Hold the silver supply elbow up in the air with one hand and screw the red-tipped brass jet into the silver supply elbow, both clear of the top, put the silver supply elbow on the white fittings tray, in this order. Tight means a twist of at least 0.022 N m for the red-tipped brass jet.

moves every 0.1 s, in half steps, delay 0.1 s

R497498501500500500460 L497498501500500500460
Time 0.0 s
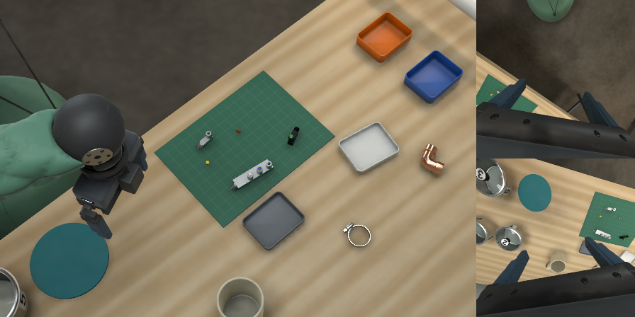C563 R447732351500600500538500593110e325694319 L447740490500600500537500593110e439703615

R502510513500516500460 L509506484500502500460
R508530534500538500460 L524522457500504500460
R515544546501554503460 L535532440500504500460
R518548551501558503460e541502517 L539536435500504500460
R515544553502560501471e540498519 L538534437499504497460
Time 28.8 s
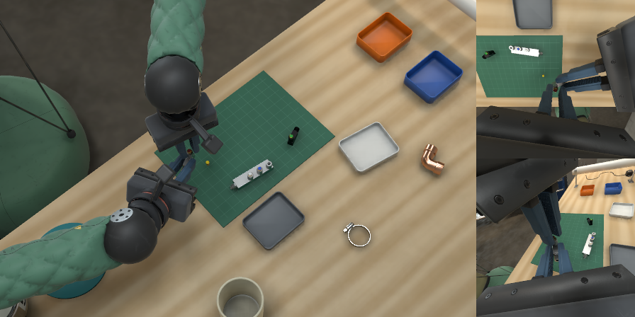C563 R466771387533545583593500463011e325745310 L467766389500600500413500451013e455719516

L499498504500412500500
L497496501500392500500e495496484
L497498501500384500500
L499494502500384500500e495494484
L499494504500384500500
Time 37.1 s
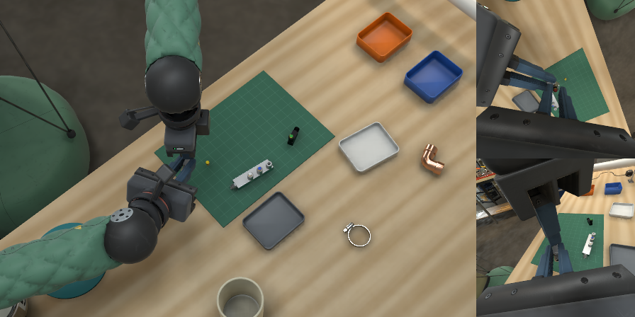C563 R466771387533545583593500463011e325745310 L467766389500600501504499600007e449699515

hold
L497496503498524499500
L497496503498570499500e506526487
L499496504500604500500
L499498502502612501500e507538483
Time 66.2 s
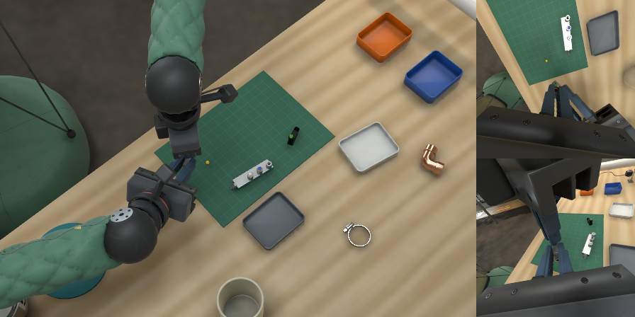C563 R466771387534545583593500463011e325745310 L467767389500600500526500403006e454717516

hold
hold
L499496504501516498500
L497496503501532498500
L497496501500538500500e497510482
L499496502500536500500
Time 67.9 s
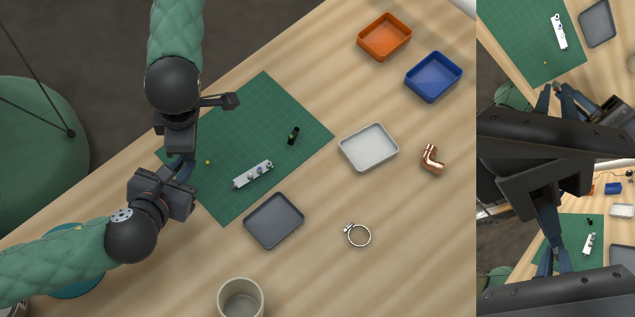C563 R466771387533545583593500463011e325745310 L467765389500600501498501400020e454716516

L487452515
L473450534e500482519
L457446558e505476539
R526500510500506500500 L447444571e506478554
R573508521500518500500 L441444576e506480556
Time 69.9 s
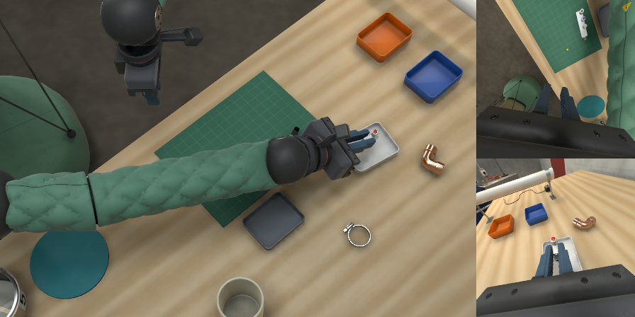C563 R555789408578545543547501412011e389740358 L453747407500600501498501400020e455706532

L496494499
R495494503
R497502503 L499498502
R497512501
R497518503
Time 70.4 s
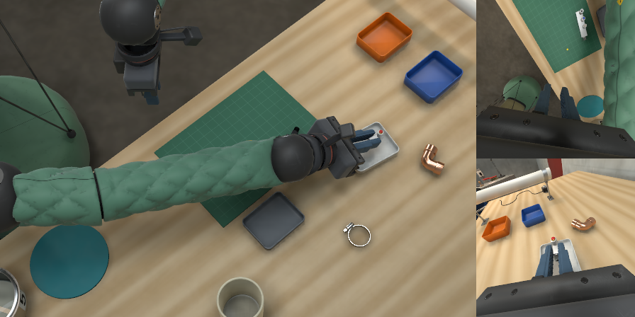C563 R555790408579545542547500412011e389740358 L453747407500600501498501400020e455706532

R497518503
R497514503
R497510503
R497506503
R497504503
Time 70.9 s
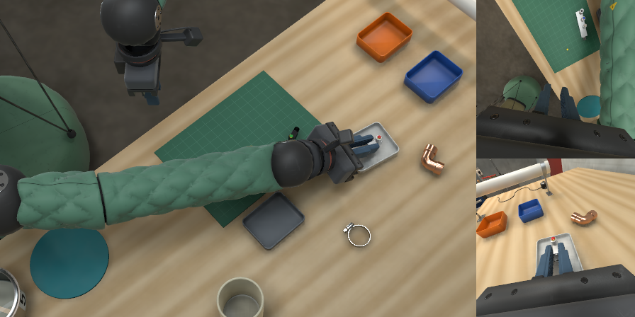C563 R555795408579545542547500412011e390744358 L453747407500600501498501400020e455706532

hold
R497498503
R497496501
hold
hold
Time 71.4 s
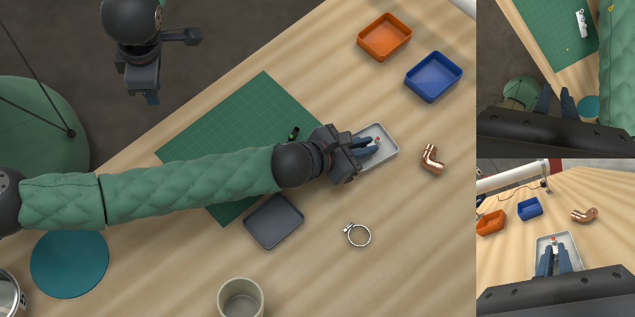C563 R555796407579545542547500412011e390744358 L453747407500600501498501400020e455706532

hold
R497496503498500499511
hold
hold
hold
R495486503
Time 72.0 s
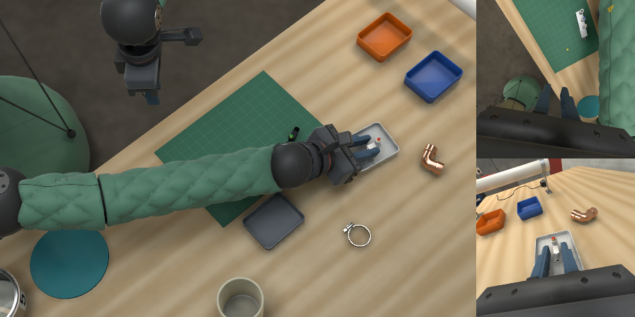C563 R555796407579545542547500412022e390744358 L453747407500600501498501400020e455706532

R488468498
R481452494
R476444490499500502500
R471434487496500507500e495450496
R464422482493500510500
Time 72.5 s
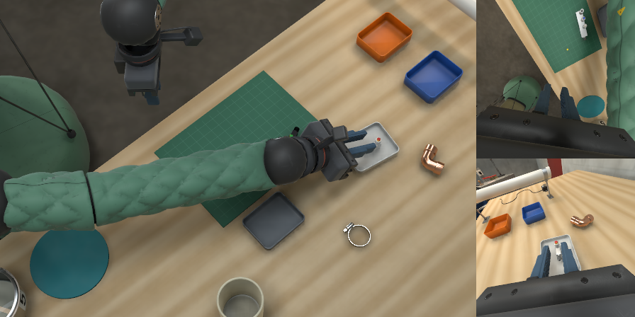C563 R551786405578547541547500412022e386732354 L453747407500600501498501400020e455706532

R458412481491500514500
R454416480491500516500
R464434487494500513500
R483466495
hold
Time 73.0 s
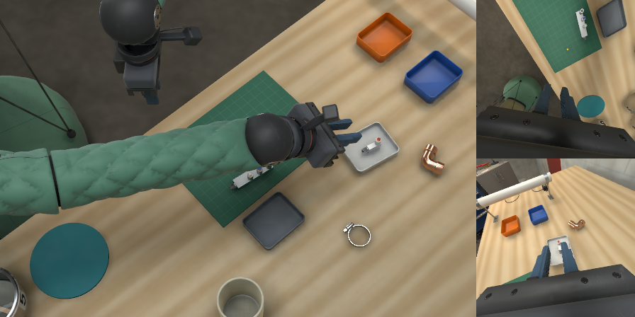C563 R542768401573557538547500412022e380712351 L453747407500600501498501400020e455706532

hold
hold
hold
R495494503
hold
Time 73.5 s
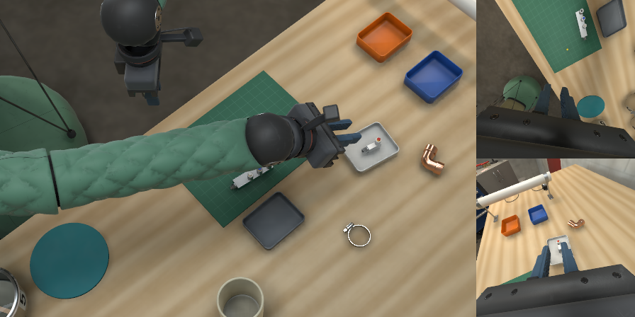C563 R542769400573557538547500412022e379712351 L453747407500600501498501400020e455706532

hold
hold
hold
hold
hold
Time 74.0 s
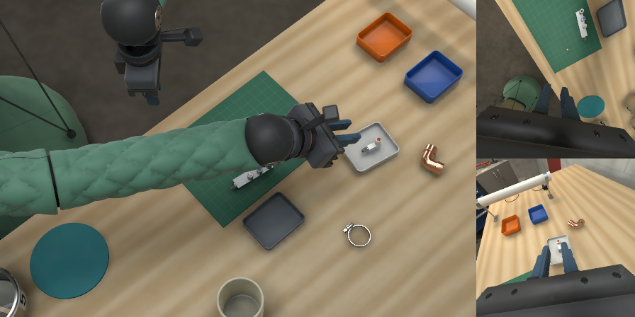C563 R542769400573557539547500412022e379712351 L453747407500600501498501400020e455706532

hold
hold
hold
hold
hold
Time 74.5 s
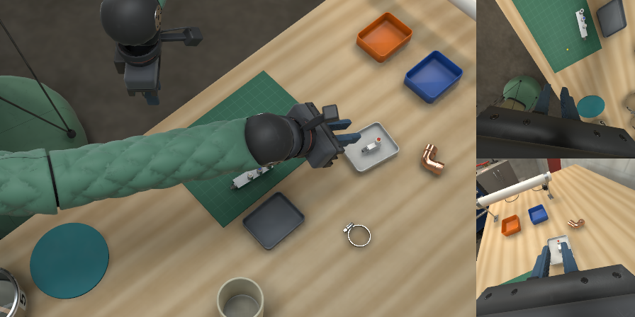C563 R542769400573557538547500412022e379712351 L453747407500600501498501400020e455706532

done
